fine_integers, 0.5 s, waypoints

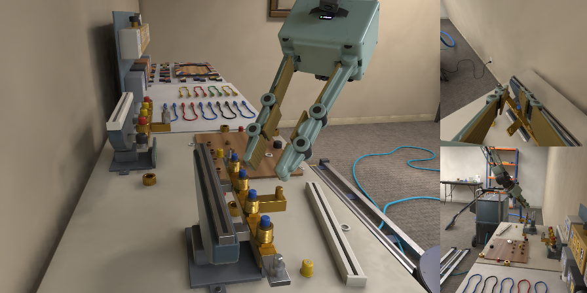R 989 299 208, 54 49 -69, 71 -71 5, 33. Base. Camera 1117 659 379, -15 -91 -39, -99 16 1
98946,29859,20780,-24573,-10494,-10805,3296,0,0,0

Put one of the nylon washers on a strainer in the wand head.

93016,11823,16495,-30048,-7311,-7598,3295,0,-21,1
